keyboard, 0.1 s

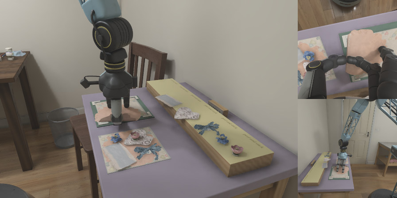R -99 359 619, -1 100 8, -11 -8 99, 0, tips 0 -12 157, 30 99 174, 0 6 160, -30 99 174. Base. Camera 373, 0 42 91, 100 -1 0

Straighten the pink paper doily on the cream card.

-
